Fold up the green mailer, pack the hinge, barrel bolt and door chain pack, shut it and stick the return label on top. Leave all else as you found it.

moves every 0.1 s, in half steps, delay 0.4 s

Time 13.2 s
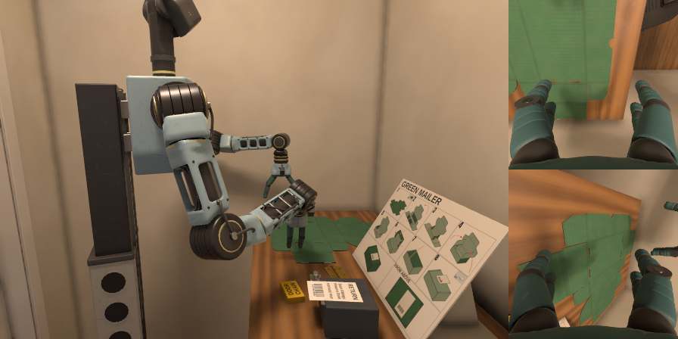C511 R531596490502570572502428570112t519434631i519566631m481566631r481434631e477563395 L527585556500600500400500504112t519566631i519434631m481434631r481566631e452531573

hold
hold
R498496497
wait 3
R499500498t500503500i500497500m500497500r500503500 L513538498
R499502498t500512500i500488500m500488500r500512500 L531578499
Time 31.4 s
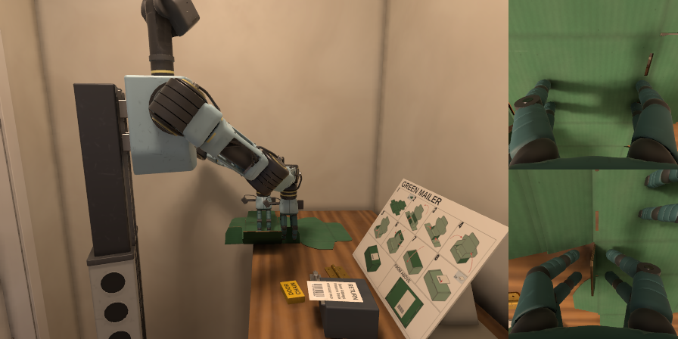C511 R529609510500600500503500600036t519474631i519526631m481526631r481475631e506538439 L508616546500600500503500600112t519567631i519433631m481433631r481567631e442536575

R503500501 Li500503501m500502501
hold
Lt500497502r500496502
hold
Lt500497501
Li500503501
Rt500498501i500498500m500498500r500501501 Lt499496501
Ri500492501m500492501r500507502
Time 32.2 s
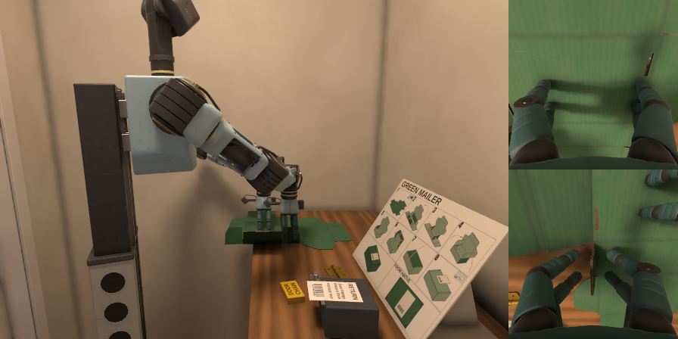C511 R530609510500600500503500600036t519474631i519526631m481526631r481475631e506538439 L508616546500600500503500600112t519567631i519433631m481434631r481567631e443536575

R502500499t500498500m500484496r500516496
Ri500491500m500484495r500516495 Lr500496501
Ri500490499m500485495r500515495 Li500504502m500503501
Rm500485494r500515494 Lt500496501r500495501
Rm500486493r500514493 Lr500495502
Rm500486492r500514492
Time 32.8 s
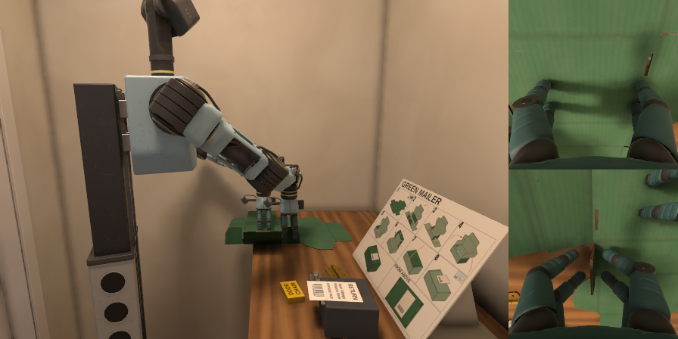C511 R530609510500600500503500600030t519472631i519518632m481514629r481486629e506538439 L508616546500600500503500600112t518566631i519433630m481433631r481567631e442536575

Li500505502
hold
Lm500504502
Li500506502
hold
Lt500496502
hold
R498498501
R492490503 Lt499496502
R482480505 Li500506503m500504502
R469474504 Lr500494503
R456472503
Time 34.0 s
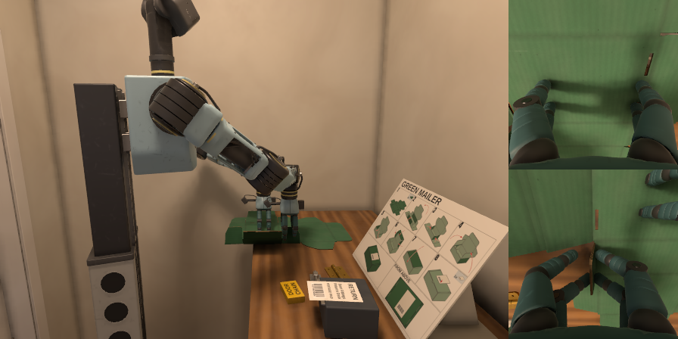C511 R530609510500600500503500600023t519472631i519511631m481507627r481493627e506538439 L508616546500600500503500600112t519566631i519433631m481433631r481567631e442536575

R443474501
R435480503 Lt500495502m500505501
R428492504 Lr500494502
R427506505e488516496
R431522505e484516501
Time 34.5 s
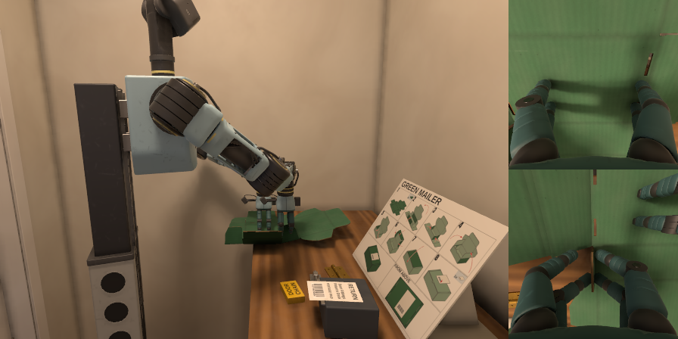C511 R524605511501600500503500600023t519472631i519511631m481507627r481493627e506539437 L508616546500600500503500600112t518566631i519433631m481433631r481566631e442535575

R441532505 Li500507502
R456538505
R472536504 Lt499495501
R487526502 Lr500493502
R496516501
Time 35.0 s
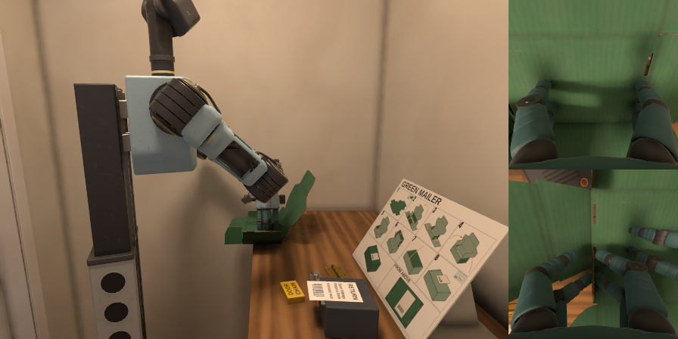C511 R512604511501600500503500600023t519472631i519511631m481507627r481493627e504542436 L508616546500600500503500600112t519566631i519433631m481434631r481566631e442536575

hold
Lt500495502m500505502
hold
hold
R498512489m500491496r500510496 L499514488
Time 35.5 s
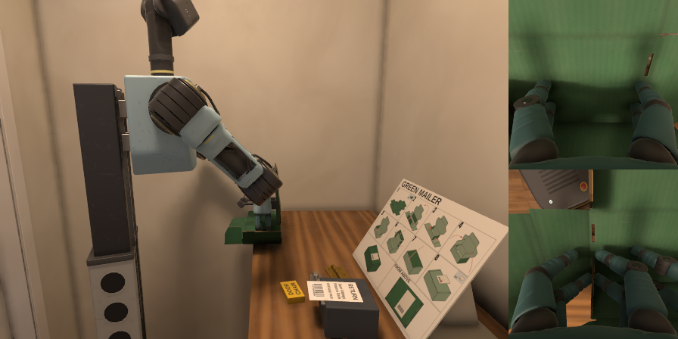C511 R506609512501600500503500600023t519472631i519511631m481506625r481492626e502544437 L508616546500600500503500600112t518566631i519434631m481434631r481567631e442536575

R500512471 L497510471
R500514442r500509496 L497508442i500507502m500504502
R499514412 L495508412m500503502r500492503
R499514386499502503500m500489495 L494510389500500500500
R496516371m500491496 L493510377t500495502i500503501m500501501
R496516371 L493510377i500501501m500500501
R494518379 L492510383m500499500
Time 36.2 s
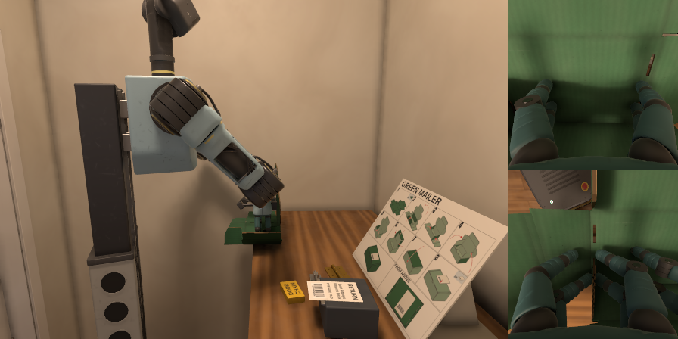C511 R506610507501600500502500600023t519472631i519511631m481507626r481494626e504546429 L508616541500600499503501600112t518566631i519437632m481437632r481566631e444537573

R497520408497502502500 L494510411501500502500i500501501m500499500r500494502
R499526451 L495510446t501497502i500500501
R502526482 L490498478500500500500m500498499r500495502
L483476497i500499500
L455462508501500487500t500498501m500497498r500497501
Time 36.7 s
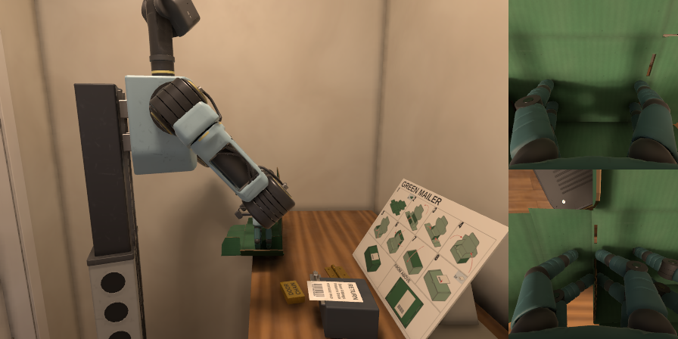C511 R505611483501600501503499600023t519472631i519511631m481509626r481495624e506549405 L507616517500600499504501600112t518565631i519437632m481436633r481565632e450544564

L418454514501500468500t500501499i500498499r500502499
L379462513500500452500t500503498i500498499m500499499r500505498
L355472505496498440500t500503498
R500510500493500500500t500499501 L353488485496498433500i500499499
R501512504479500502500e505496544 L359506454496500428500
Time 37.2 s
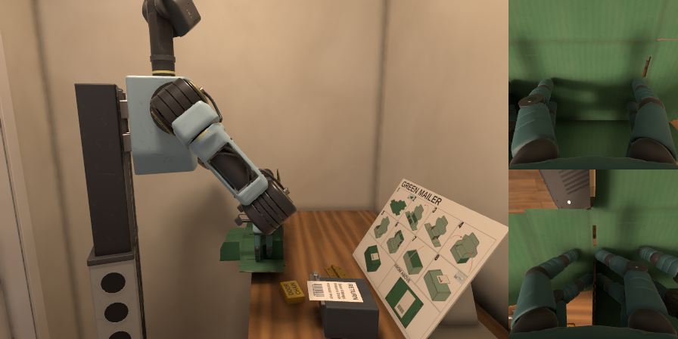C511 R505613479500600500504500600023t519472631i519511631m481508626r481494625e505549404 L505613514502600500504500600110t519562633i519436632m481435632r481561633e449544565

R500514507471500503500m500492497 L369524429496500426500
R498514508463500503500 L374538411495500424500r500501500
R498514508465500502500t500501499 L397532420492502438500
R498512508468500502500r500511495 L435516445493504461500
R498512508471500503500t500501498
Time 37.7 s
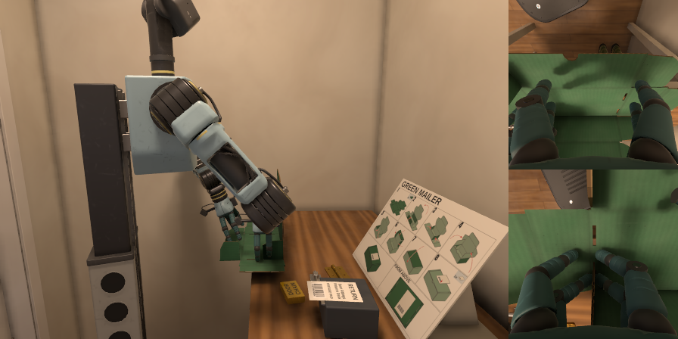C511 R505614480500600493504507600023t519471632i519511631m481507625r481493625e506549409 L476609512548588500503498600112t519566631i519434631m481434631r481565631e415537576

R498516508472500502500t500500499i500502501
R497514507479500502500t500499500i500503502m500497499
Ri500506503r500514493
L499500498
hold
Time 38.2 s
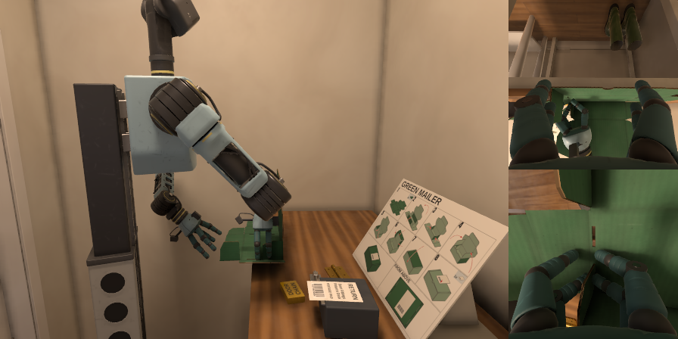C511 R505615481499595469504531595020t519472630i519509630m481503624r481489627e504548425 L460613500574567497504500600112t519566631i519434631m481434631r481566631e405542568

hold
hold
hold
hold
L500500500
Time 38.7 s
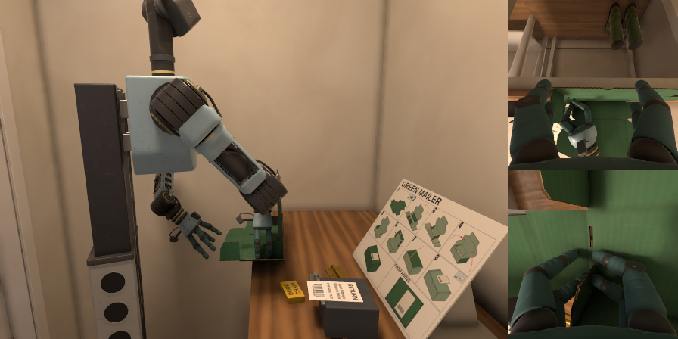C511 R505615482499593463504537593019t519471631i519506629m481503623r481489627e503547428 L461614500574567497504500600112t519566631i519434631m481434631r481566631e405542568

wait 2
L498508501
L497542499
L497578499e513530477
L504592499e519536471
L516582499
L535548498
L548516497
L544484497
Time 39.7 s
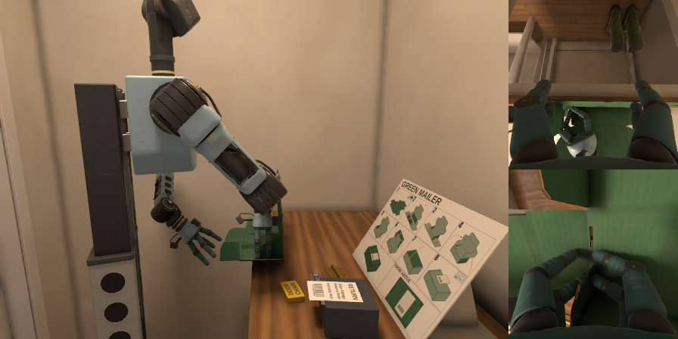C511 R505615482499593463504537593019t519471631i519506629m481503623r481489627e503547428 L461624501575566497504500600112t519566631i519434631m481434631r481566631e407546565

L528460498
L512446499
L509438499501500502500
L513436498501500504500
L519436497501500509500
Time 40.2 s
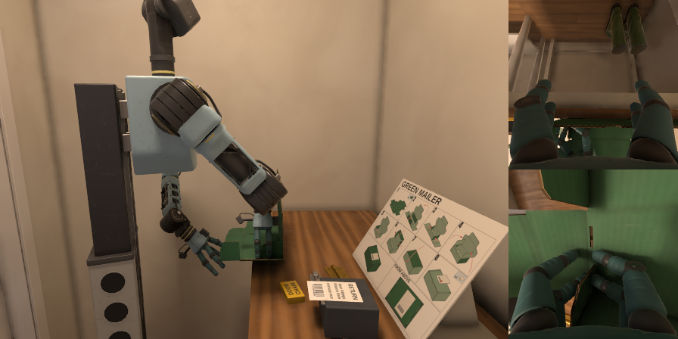C511 R505615482499593463504537593019t519471631i519506629m481503623r481489627e503547428 L468627500574567497504500600112t519566631i519434631m481434631r481566631e410549563

L529440497501500512500
L537446497501500512500
L544456497501500512500r500500499
L547464495501500512500e533502507
L542474494499500510500
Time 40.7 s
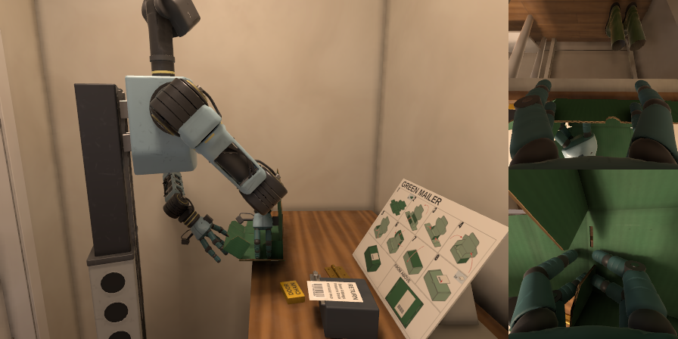C511 R505615482499593463504537593019t519471631i519506629m481503623r481489627e503547428 L472615500571571497504500600112t519566631i519434631m481434631r481566631e411545568

L533482495
L519492497499500503500
hold
hold
hold
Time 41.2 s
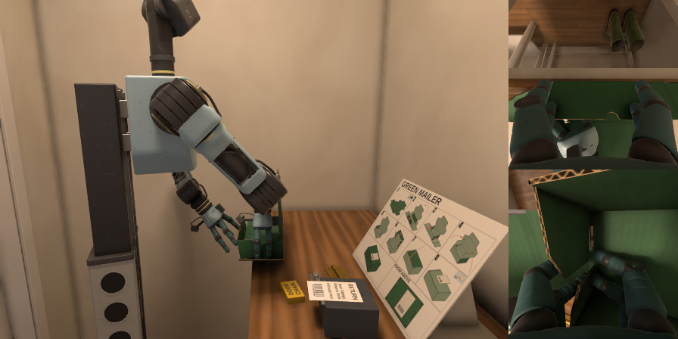C511 R505615482499593463504537593019t519471631i519507629m481503623r481489627e503547428 L480608500565576497504500600112t519566631i519434631m481434631r481566630e416545569

Rt500507501i500506503m500497499 Lr500500501
Rt500512501i500510504m500496498
Rt500519496i500513504m500495498
Rt500520494i500514504m500494497
Rt500520493
Rt500517493 Lm500499500
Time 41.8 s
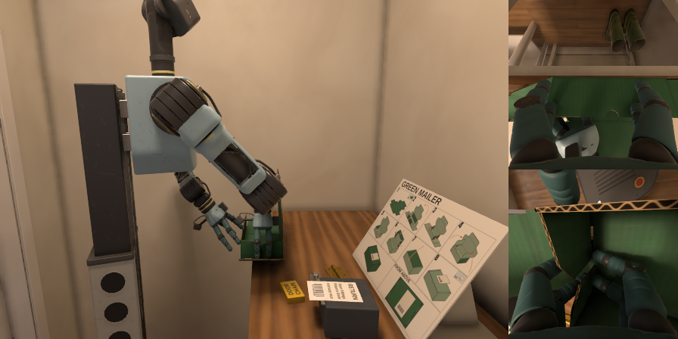C511 R505615482499593463504537593016t519474631i519507629m481503623r481489627e503547428 L481607500564577497504500600112t519566631i519434631m481434631r481566631e417545569

Rt500518491m500493497
Rt500519489i500512504
R497512499i500510504
Lr500499500
hold
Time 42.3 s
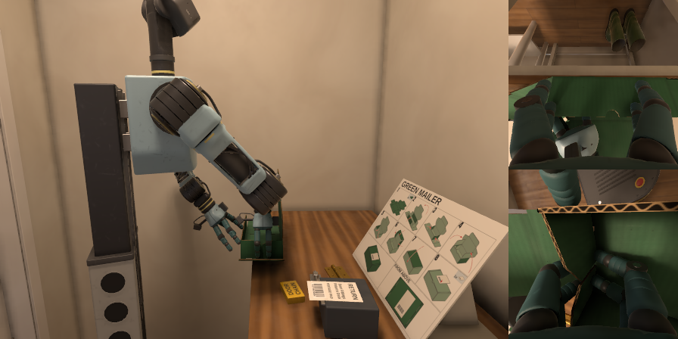C511 R505615482499593463504537593000t519493628i519509629m481503623r481489627e503547428 L481607500564577497504500600112t519566631i519434631m481434631r481567631e417545569

hold
hold
Lm500500499
Lm500500499
Lm500500499
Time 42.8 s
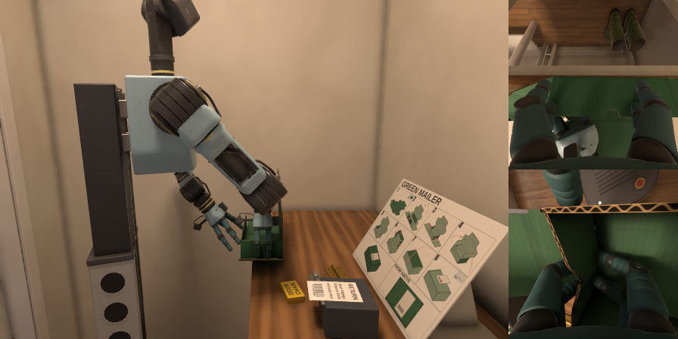C511 R505615481498593463503537593000t518496627i519511628m481503623r481489627e503547428 L481607500564576497504500600112t519566631i519434631m481434631r481567631e417545569

Lm500500501
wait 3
Lm500500499
hold
L486496504499500503500t500488500i500512500m500512499r500487500
L460488512498502504500m500512500
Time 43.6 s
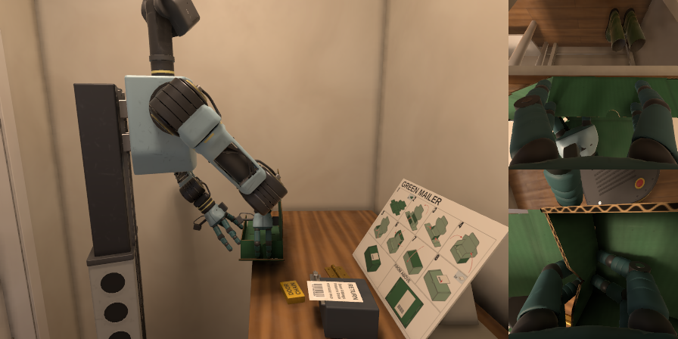C511 R505615481498593463503537593000t518496627i519511628m481503623r481489627e503547428 L481607500564576497504500600112t519566631i519434631m481434631r481567631e417545569

L446480541485512510500t500489500i500511500m500512500r500488500
L449474582466524518500t500489500i500511500m500512500r500489500
L464470608458528530500t500489498i500511500m500512499r500489499
L481470609465522538500t500489494i500511496m500512494r500489495
L495470597474516541500t500491490i500511490m500511489r500489489
L503476584480512539500t500495491i500505494m500506491r500493491
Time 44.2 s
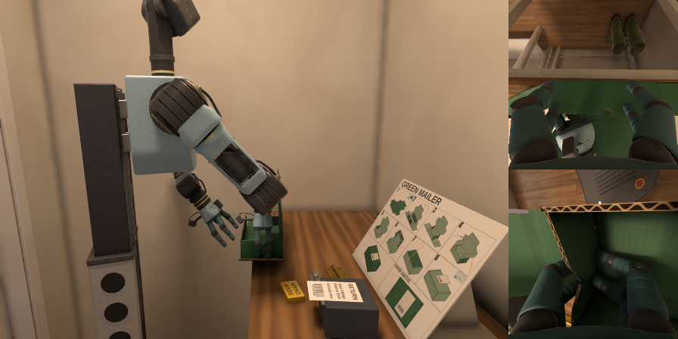C511 R505615481498593463503537593000t518496627i519511628m481503623r481489627e503547428 L474605505560579487510508599089t519552631i519447631m481447631r481553631e412533577

L516482575477512534500t500497496i500505495m500503497r500496496
L528488568472510530500t500494499i500511499m500510499r500490499
L536492562467510527500t500499500i500502500m500502500r500498500
L539498551467510522500t500495499i500508499m500509498r500492498
L539518534471508517500t500493497i500512497m500512496r500488496
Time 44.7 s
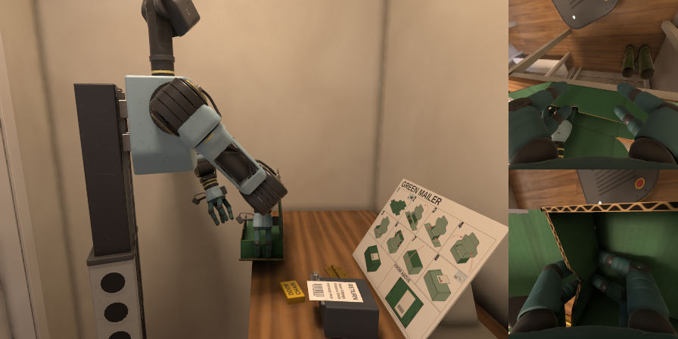C511 R505615481498593463503537593000t518496627i519511628m481503623r481489627e503547428 L471600526532588464517532593062t519538621i519460625m481461622r481538622e409505587

L541534518477506513500
L549534506484504513500t500505499i500493497m500492499r500508499
L558520497489502512500r500512500
L567508489493502512500
L570502482494502509500r500507500
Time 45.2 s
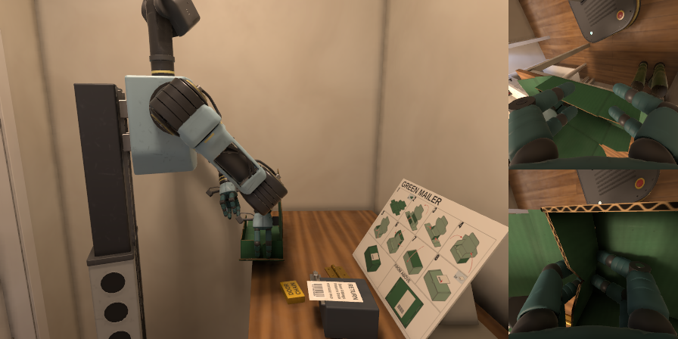C511 R505615481498593463503537593000t518496627i519511628m481503623r481489627e503547428 L478602536515581444516554583040t519530619i519474622m481474620r481526620e414510587

L568498472i500498499r500505500
L563496461
L552492449e548522490
R498512497497500499500 L540492440
L522492435
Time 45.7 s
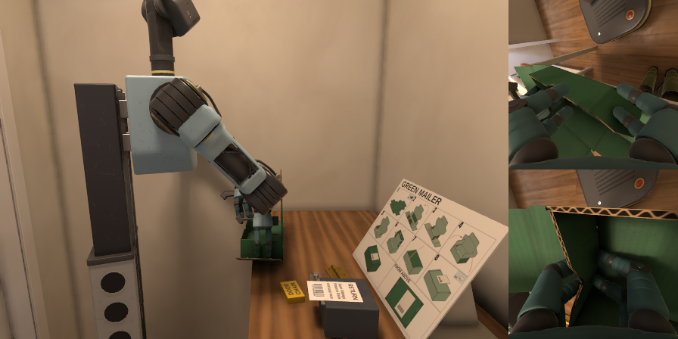C511 R505615482498593463503537593000t519497627i519511628m481503624r481489627e503547428 L492605534508578438513561578059t519538620i519462621m481462620r481538620e425521585

L505494427r500499500
L485498426
L474498443
L471498464t500498500r500499500
L476500482
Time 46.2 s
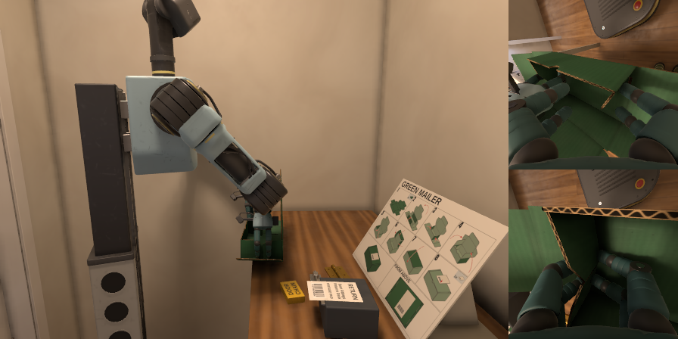C511 R505615482498593463503537593000t518497627i519512628m481503624r481489627e503547428 L500603522508578438513560579061t519539620i519462620m481462620r481539620e433525583

Lt499498500
L492500496
L498500497
hold
Lt500499501
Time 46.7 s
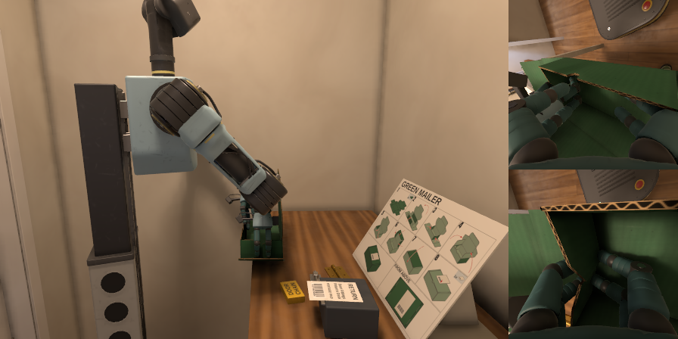C511 R505615482498593463503537593000t518497627i519512629m481503624r481489627e503547428 L495603514508578438513560579060t519538620i519462620m481462620r481539620e432526583

L499498498
L506472508
L515442523
L528436553499498491500t501500500
L540454582498498479500
L549486607498500468500t501501499
L557508623500500460500
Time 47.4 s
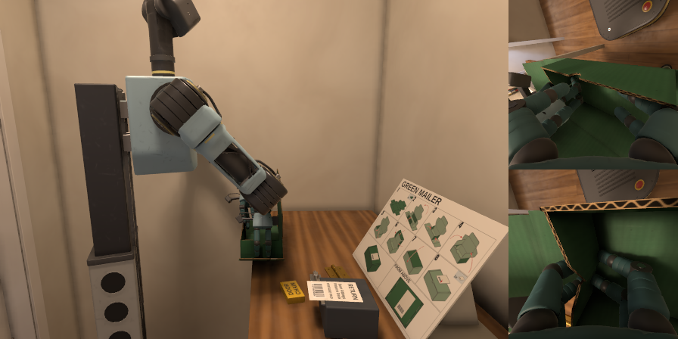C511 R505615482498593463503537593000t518497627i519512629m481503624r481489627e503547428 L496599516508578438513561578059t518537621i519462620m481462620r481539620e431524584

L569532615500500464500
L580550596500498471500
L584558550501498483500
L577556504e564550470
L551542464e549532477
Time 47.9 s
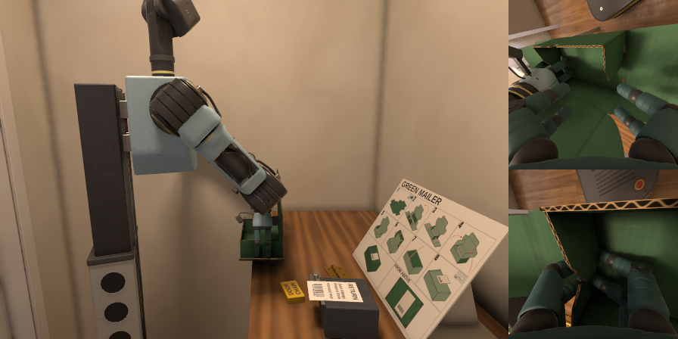C511 R505615482498593463503537593000t518497627i519512629m481503624r481489627e503547428 L505595535522575437524558578060t519538620i519462620m481462620r481539620e427520585

L520526443
L483510449
R499514496 L452504464502500499500
L437502470
L432500463
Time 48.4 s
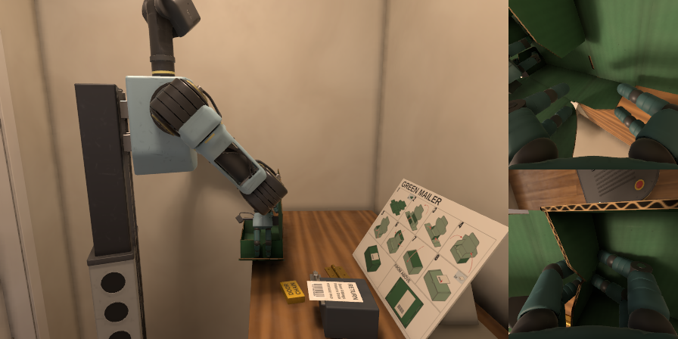C511 R505615482498593463503537593000t518497627i519513629m481503624r481489627e503547428 L520606540530572437530556578060t519538620i519462620m481462620r481539620e437529580

L444500448
L456500438r500498500
L478500431
L496500426r500497499
L519498427r500496499
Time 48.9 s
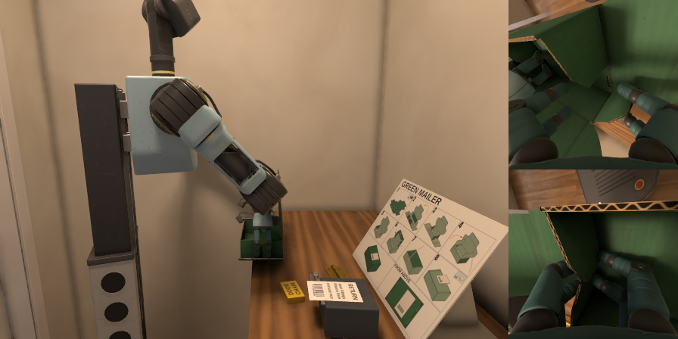C511 R505615482498593463503537593000t518497627i519512628m481503624r481489627e503547428 L509606531531572438530555578060t519538620i519462620m481462620r481540620e429527582

L534498435e545520485
L540498452
L534500468r500497500
L521500484
L510498493
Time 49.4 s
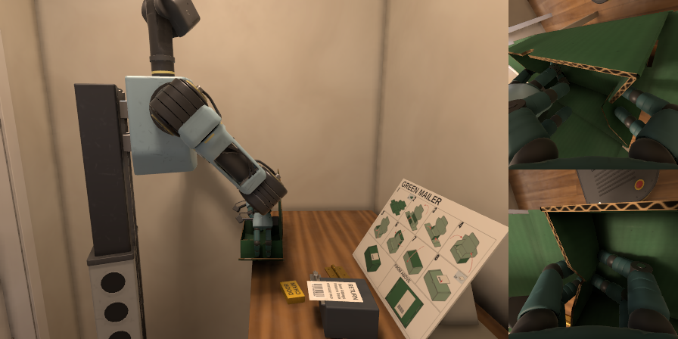C511 R505615482498593463503537593000t518497627i519512628m481503624r481489627e503547428 L509606517530572438530555578060t519538620i519462620m481462620r481538620e433529581

L505498497r500500501
hold
hold
Lt499500501r500501501
L501490504t500492494i500508494m500508494r500493494
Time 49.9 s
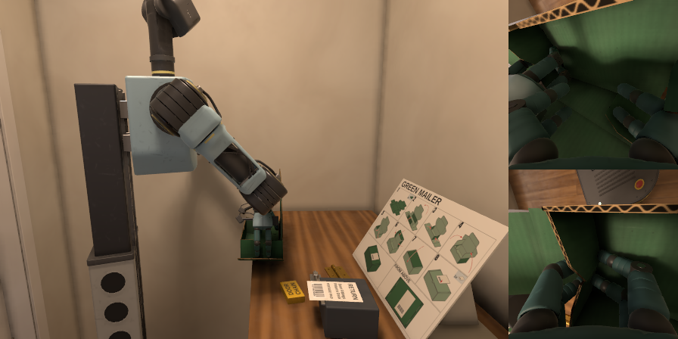C511 R505615482498593463503537593000t518497627i519512628m481503624r481489627e503547428 L513606513530572438530555578060t519538620i519462620m481462620r481536620e437531579

L499464520500504500500r500494494
L493440543501504502500t499493494i500507494m500507494r500494494
L476424573504504509500t499496499i500507498m500507498r500494498
L462428595505502516500t500490496i500516493m500516493r500485493
L451448614510500522500t500500499i500501499m500501499r500499499
R499514496499500496500 L446474625514498524500t500502499
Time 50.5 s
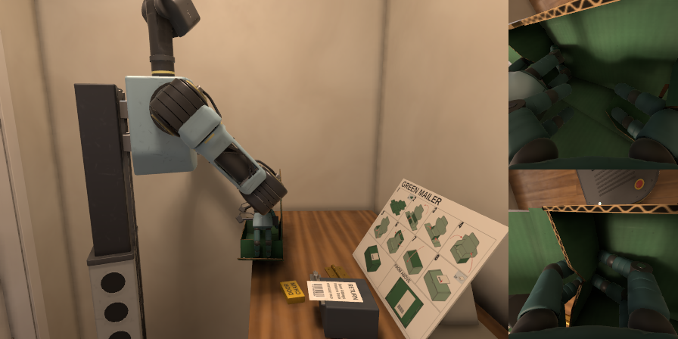C511 R505615482498593463503537593000t518497627i519512628m481503624r481489627e503547428 L513604514530572437530555578048t520532616i519467617m481467617r481532617e437530580

R499512496499500491500 L446496632519496526500r500507501
R498512497497500488500 L446516632522496526500
R498512497497500485500 L446538625522496529500
R498510497496500483500 L449560615521496532500m500499500
R497510495496500483500 L452586601518498534500e527522494
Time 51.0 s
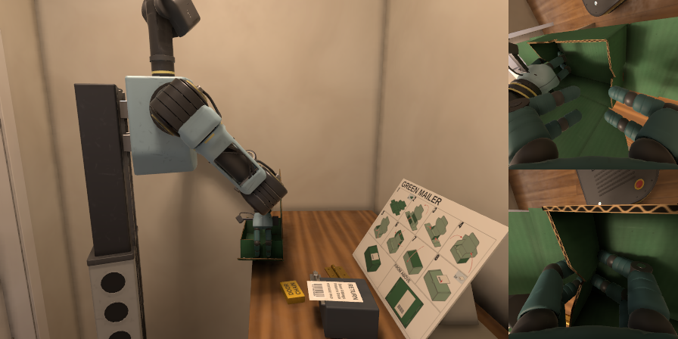C511 R505615482498593463503537593000t518497627i519512628m481503624r481489627e503547428 L506592534522578441524554581036t519527613i519475612m481475612r481525612e427518586

R499510496497502485500 L459602583515498531500e538534489
R499512496 L470606553510500522500
L482600524
R499512496498500494500 L491584497504500507500
L495560477
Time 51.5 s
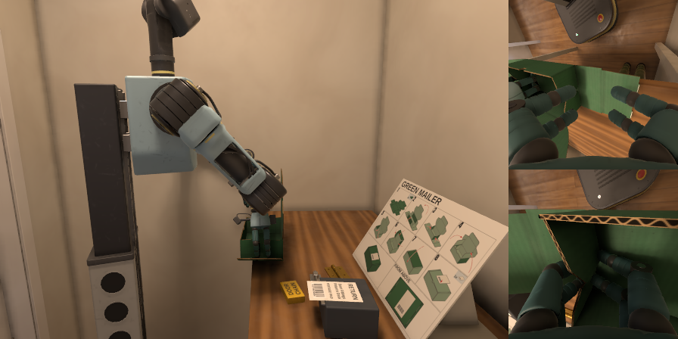C511 R504614482506593463506537593000t518497627i519512628m481503624r481489627e503547428 L494601561506588454512545588041t519529613i519472613m481471613r481529613e424515587

L496524457
L499486451
L503442457504500499500
L506414465506500498500
L507400464506500498500
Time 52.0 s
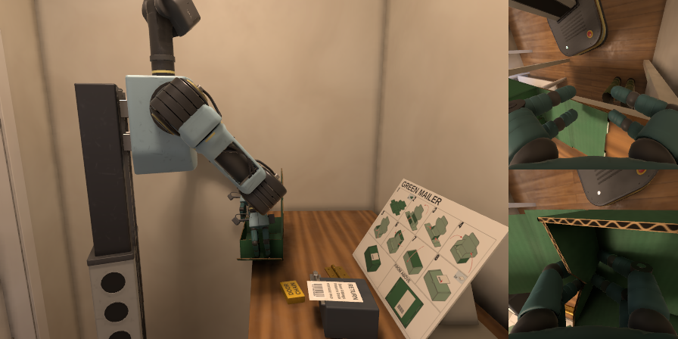C511 R504614482508592463507537593000t518497627i519512628m481503624r481489627e503547428 L490621566496590457507543590041t519529613i519472613m481471613r481529613e432524583

L503400455507500500500
L502406441
L497414430
L494428418
L493440409
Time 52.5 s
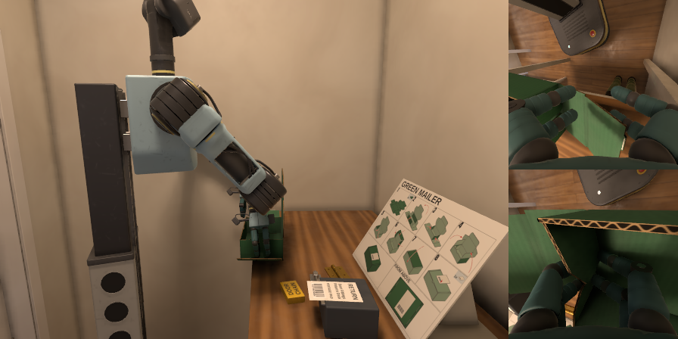C511 R504614482508592463507537593000t518497627i519512628m481503624r481489627e503547428 L491608557497592461507539592041t519529613i519472613m481471613r481529613e427517586

L491456400e517498501
L493468406
L495482438
L497492471
hold
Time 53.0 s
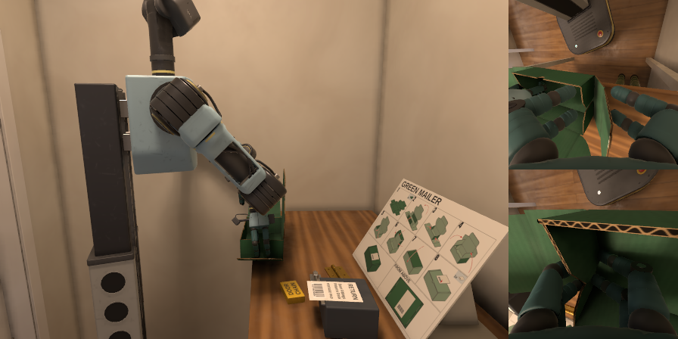C511 R504614482508592463507537593000t518497627i519512628m481503624r481489627e503547428 L490591541497593463507537593041t519529613i519472613m481471613r481529613e426513587

Lr500499499
L499500498
L500500500
L501508531503500498500
L505516573506500498500
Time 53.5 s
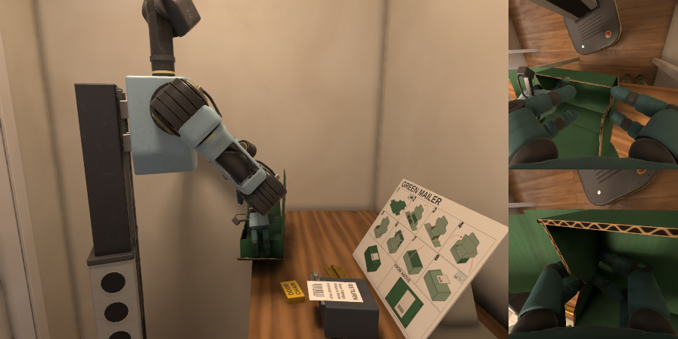C511 R504614482509592463507537593000t518497627i519512628m481503624r481489627e503548428 L490588531497593462507538592041t519529613i519472613m481471613r481529613e428514587

L512520609513500498500
L518518629520500501500
L536512634524502508500r500500501
L556506636527502516500r500501501
L573500632528504525500
L582500628529504529500
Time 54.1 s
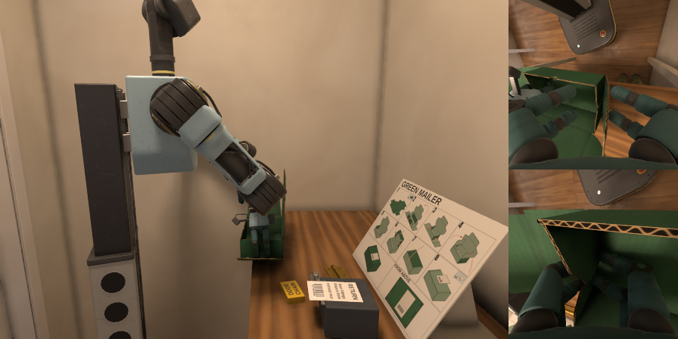C511 R504614482509592463507537593000t518497627i519512628m481503624r481489627e503548428 L491591544498594466507534594041t519529613i519472613m481471613r481528612e425512587

L573516610525502524500
L556538588520502513500
L526570557512500497500
L505596530505500482500e502526489
L494608502492498474500
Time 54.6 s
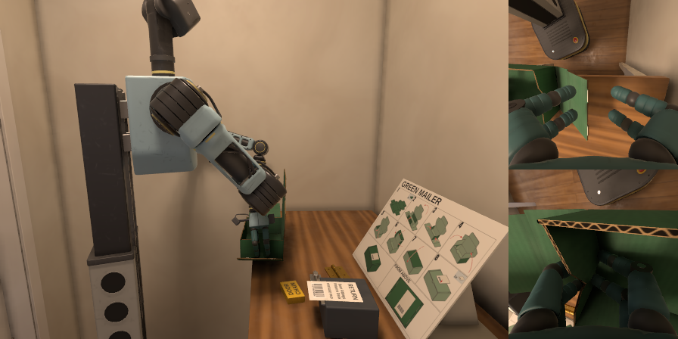C511 R504614482509592463507537593000t518497627i519512628m481503624r481489627e503548428 L502592570485597482506519598041t519529613i519472613m481471613r481529613e437516585

L492606481481498467500
L495576477481498474500
L497540485489500483500
hold
hold
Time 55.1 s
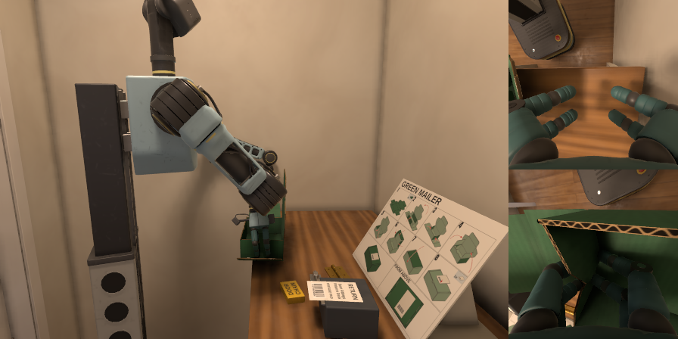C511 R504614482509592463507537593000t518497627i519512628m481503624r481489627e503548428 L508610582489598486506515599041t519529613i519472613m481471613r481529613e445524581

hold
L497496466484500501500t500498498i500501498m500502498r500498498
L494490432466500503500t500496499i500505498m500505498r500495498
L494482411452502503500t500499499i500501498m500502498r500498498
L495474405447502504500t500495498i500507497m500507497r500493497
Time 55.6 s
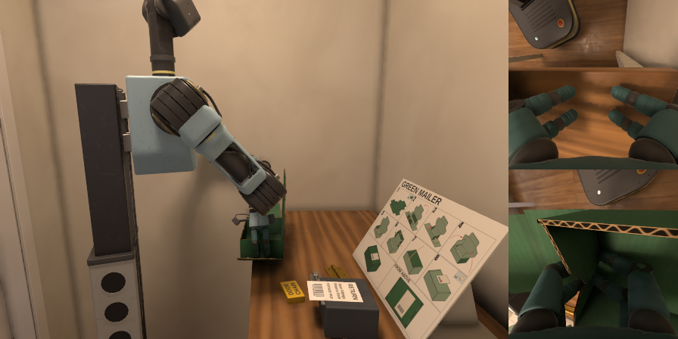C511 R504614482509592463507537593000t518497627i519512628m481503624r481489627e503548428 L508617579498598479508521598041t519529613i519472613m481471613r481529613e443526580

L498466406447502504500t500501500i500499500m500499500r500501500
L500458406450500504500
L501454408455500504500m500496501
L503452410459500503500e504506495
L502452412464500504500m500498500
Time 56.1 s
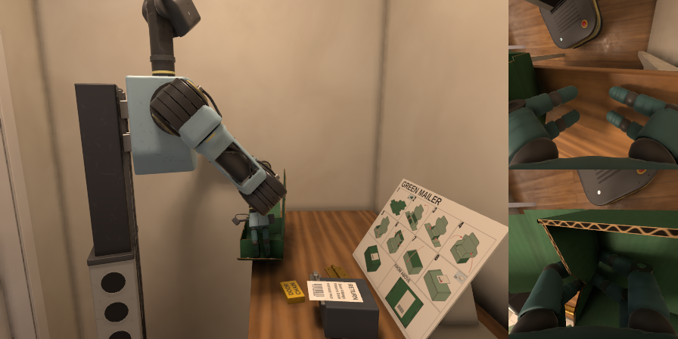C511 R504614482509592463507537593000t518497627i519512628m481503624r481489627e503548428 L507614564496589454508546589032t519525611i519476610m481476610r481524611e443529579

L501454418469500504500m500498500
L497464423478500503500
L493480428
R501508497497502502500 L492502433506500498500
R502504496499502510500 L492518441523500499500m500498501
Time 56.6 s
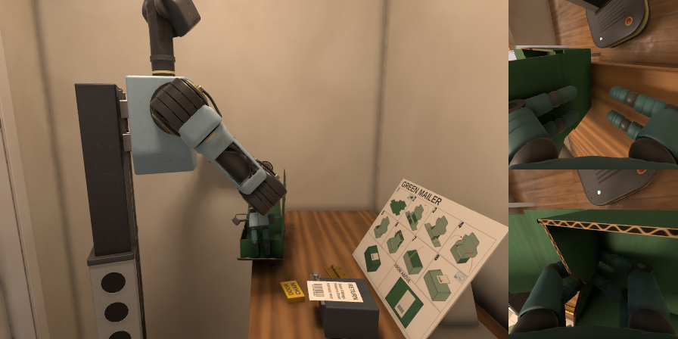C511 R504614482509592463507537593000t518497627i519512628m481503624r481489627e503547428 L507605547494572431506569572037t519527611i519474611m481473611r481526611e443530578

R502502496500502514500 L493524454543502496500
R502498499501502516500 L495524467557502496500i500497501m500497502
R502498499 L495524482566502495500
Ri500502502 L496524491569500495500
Ri500500501 L496528493569500500500m500497501e543494488
